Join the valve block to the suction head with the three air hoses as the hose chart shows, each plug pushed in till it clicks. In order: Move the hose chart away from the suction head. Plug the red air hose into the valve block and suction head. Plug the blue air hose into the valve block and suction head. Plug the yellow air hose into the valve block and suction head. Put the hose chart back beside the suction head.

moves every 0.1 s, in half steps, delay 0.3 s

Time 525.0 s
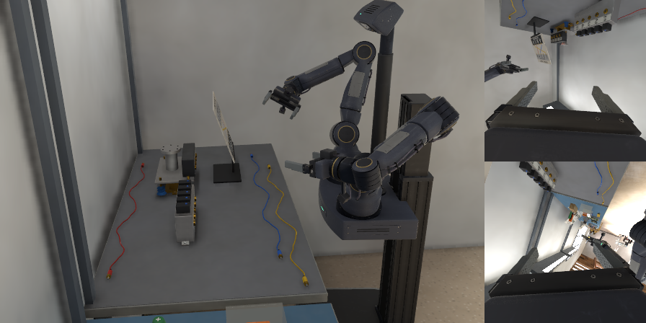C522 R532634704464517408586544474110e624592755 L539637585435510575424494435110e637607585

hold
R500494502 L500494500
R500482502e500482500 L500482500e500482500
R502466500e500464500 L500466502e500464500
R502452500e502454500 L502450502e500452500
R500444502e504456499 L502444502e501452504
R500446502e504458499 L500446500e501456504
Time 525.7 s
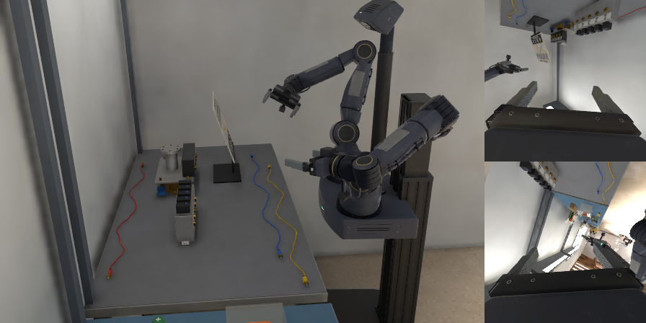C522 R532631704464517408586544474110e624591755 L539635584435510575424495435110e637606585

R500458502e500460500 L500456502e500458500
R500462500e498458502 L500460502e500460498
R500460500e498458500 L500460500e500458498
R500460500e498456500 L500462500e500458498
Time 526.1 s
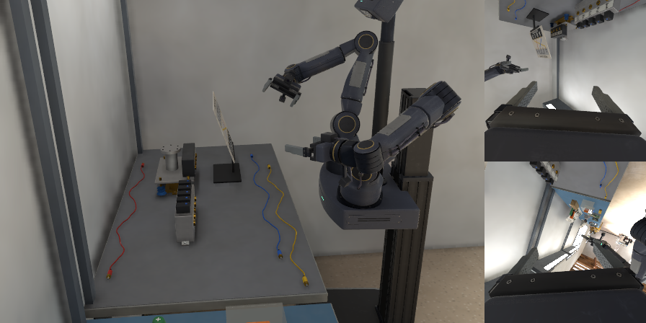C522 R532619704464517408586544474110e625580755 L539623585435510575424494435110e638594585

R502470502e494456501 L502470500e499460496
L502486502
hold
L500500502
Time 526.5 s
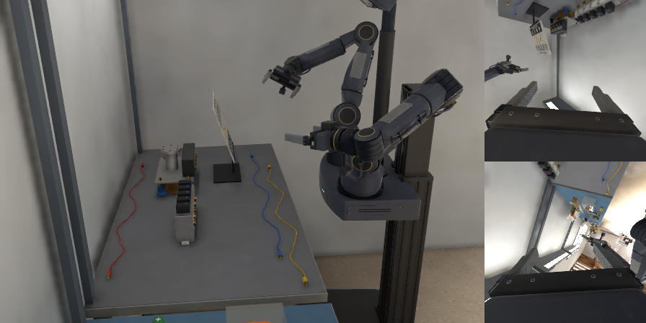C522 R532612704464517408586544474110e625573755 L539616584435510575424495435110e637587585

hold
hold
R498504502506498503460
R493508505511496508460
R489516506518494513460
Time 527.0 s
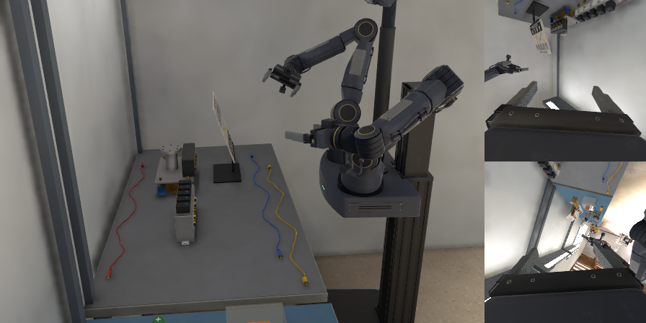C522 R532612704464517408586544474110e624570755 L539615585435510575424495435110e637585585

R487520508524494516500
R485524508530494518500
R482526510532492519460
R482528512534492519500
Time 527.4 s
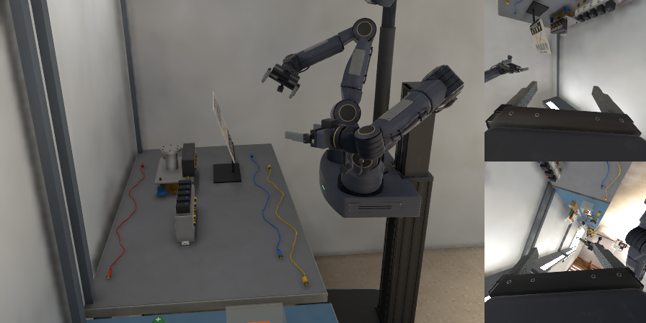C522 R530614705465524409584551481107e622569756 L539615585435510575424494435110e637585585

R480528513534492519500
R480528513532492519500
R478530515531492521500
R475530517534492519500
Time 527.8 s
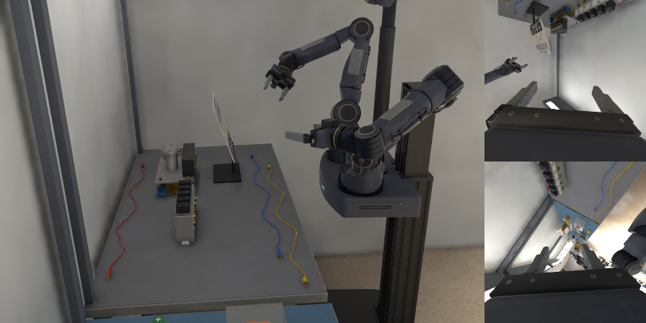C522 R527619707466538414578563497060e620569756 L539615585435510575424495435110e637585585

R473530516534492519500
R469532518534492519500
R469534520532492519500
R469534520534492519500
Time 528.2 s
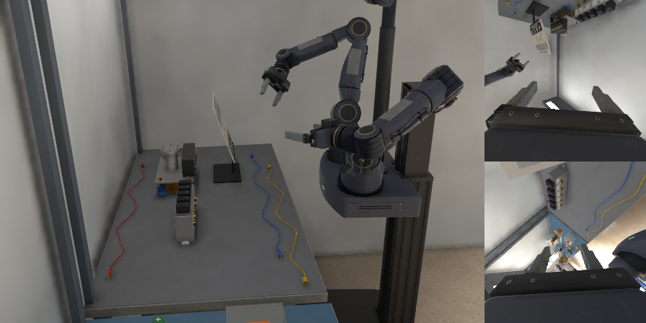C522 R522626710465552422568571518060e616568757 L539615585435510575424495435110e637585585

R467534521534492519500
R464534523534494519500
R462534525534494519500
R464536525534494519500
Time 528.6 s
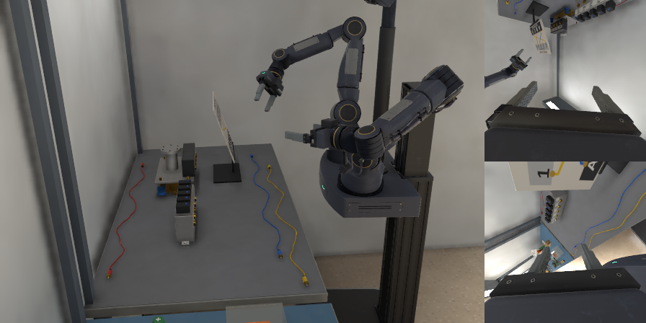C522 R516633713461565434556573539060e612568757 L539615585435510575424495435110e637585585

R468540526534492519500
R472542528532492519500
R474544528531492521500
R475546531531494523500
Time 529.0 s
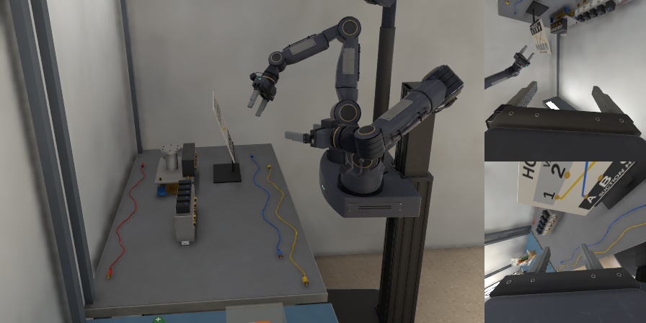C522 R508640718455574449544568559060e606568757 L539615585435510575424495435110e637585585

R481550532531494523500
R485554534531492523500
R489556535531492523500
R491560535531492523500
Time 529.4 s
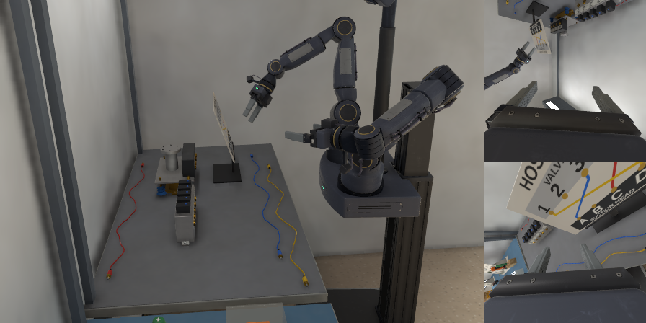C522 R502650724447576464531557576060e601568757 L539615585435510575424495435110e637585585

R495562536531492525500
R498564538529492524500
R502566541529492524500
R504568539527492524500
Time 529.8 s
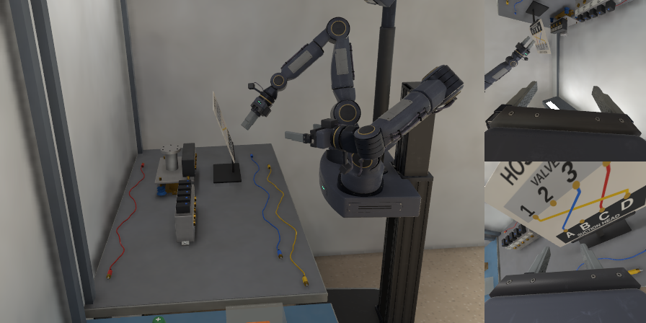C522 R499661731436574477518542589060e595568758 L539615585435510575424495435110e637585585

R503564535525492524500e425536531
R503560533525492522500
R500554530523494520500
R498550526520494517500
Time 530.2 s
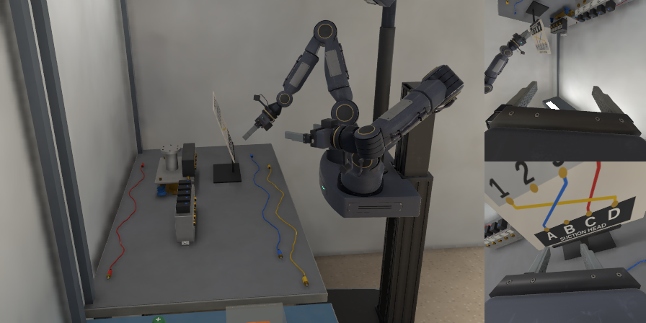C522 R499675738425565488506525597060e583572762 L539615585435510575424495435110e637585585

R495544523516496514500
R493536517512496512500
R492532513511496510500
R491520509507498507500
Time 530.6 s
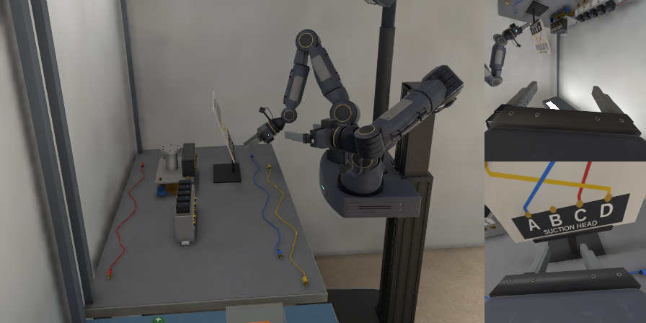C522 R499688744417556493498509600060e567582768 L539615585435510575424495435110e637585585

R491514505
R493506503
hold
R502498500
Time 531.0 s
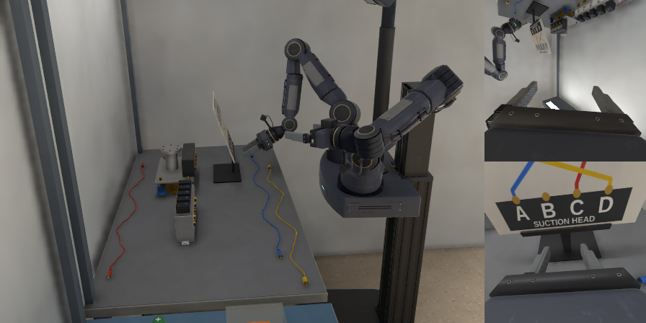C522 R497694747414551495495501600060e557590771 L539615585435510575424495435110e637585585

hold
hold
hold
hold
R502498500
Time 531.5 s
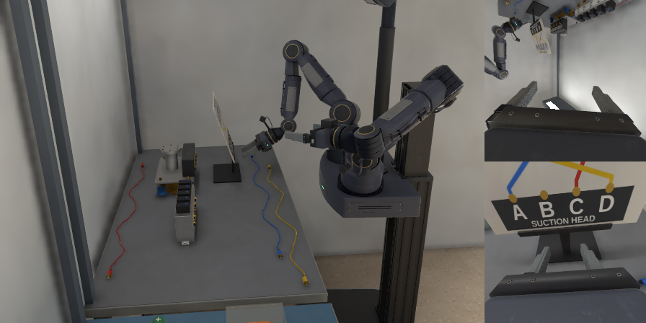C522 R496695747414550495495500600060e556591771 L539615585435510575424495435110e637585585

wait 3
R480510501
R459522502502500500500
R445530500
R446530498
R452526497
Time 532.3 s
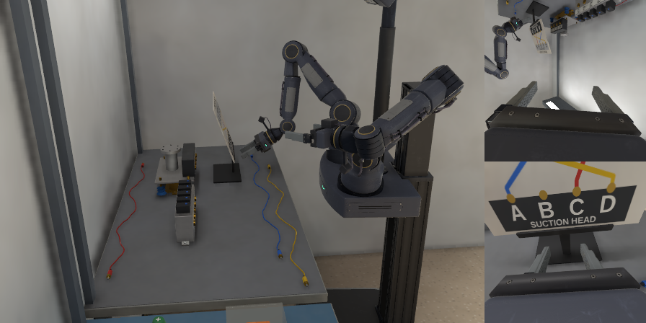C522 R494696747414550496495500600060e555592771 L539615585435510575424494435110e637585585

R460522498
R474514500
R484510500
R492504501
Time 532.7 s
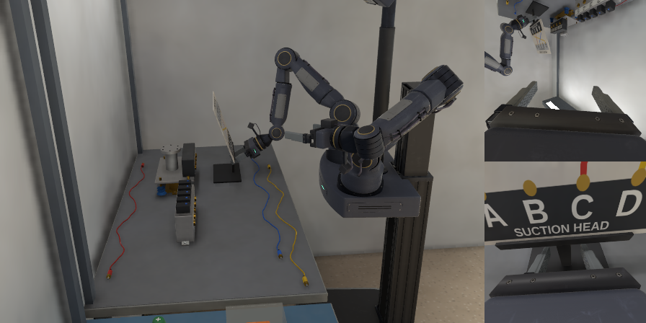C522 R483703747414550496495499600060e548598770 L539615585435510575424495435110e637585585

hold
R502498500
R502498500500500502460
R502498500500500502460
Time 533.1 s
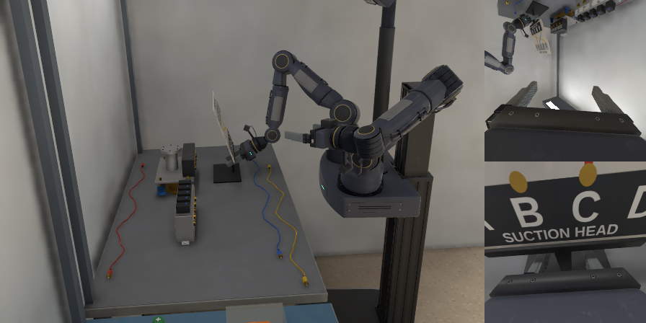C522 R479705747414550496495499600060e545601769 L539615585435510575424495435110e637585585

R502498500500500500460
hold
R502498500500500500460
R502500502500500500469
hold
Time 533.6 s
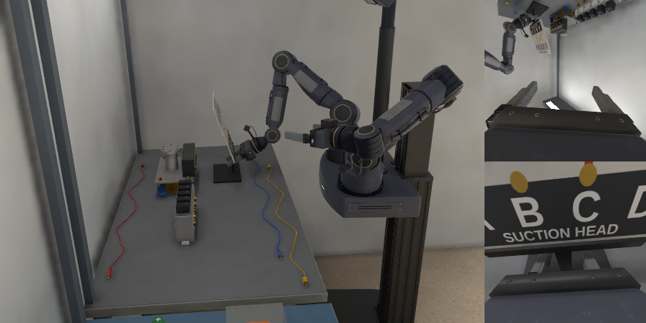C522 R479704747413550496495500600046e545601769 L539615585435510575424495435110e637585585

R502500502
R502498502
R502488502
R502478502
